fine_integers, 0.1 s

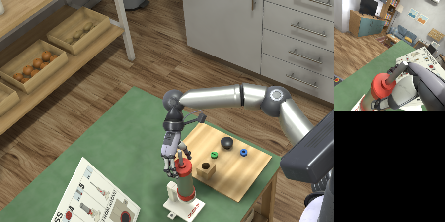R 506 -117 242, -34 5 -94, 14 99 1, 66, tips 13 0 104, 20 78 106, 5 79 105, -8 34 56. Base. Camera 52 589 1401, 38 -56 -73, -89 -44 -12
50631,-11667,24191,-1890,-27839,-415,6627,1260,-21,10430,2010,7844,10557,522,7888,10525,-819,3362,5555,0,0,0

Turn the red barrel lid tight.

50635,-11689,24171,-1863,-27851,-333,6631,1268,83,10430,2012,7841,10557,524,7872,10524,-822,3368,5533,4,6,1
